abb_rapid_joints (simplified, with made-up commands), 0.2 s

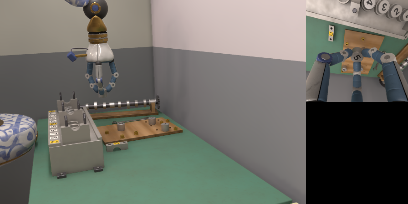R joints 5 11 -1 114 6 54 -84, 447 -20 178, 1 8 -100, 27 96 8, 22, tips 0 -19 146, 17 10 146, -16 10 146. Torso joints 458. Base. Camera 306 -1027 353, 29 93 -22, 95 -30 -4
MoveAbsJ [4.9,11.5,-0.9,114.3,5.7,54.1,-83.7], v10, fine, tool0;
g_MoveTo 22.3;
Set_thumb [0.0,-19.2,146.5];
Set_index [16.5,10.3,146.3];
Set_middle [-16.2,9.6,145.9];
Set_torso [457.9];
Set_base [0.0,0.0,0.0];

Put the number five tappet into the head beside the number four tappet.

MoveAbsJ [8.7,5.4,-2.0,118.9,6.5,56.8,-93.7], v300, fine, tool0;
g_MoveTo 7.6;
Set_thumb [0.0,-9.0,141.8];
Set_index [3.4,1.8,139.4];
Set_middle [-4.8,2.8,140.1];
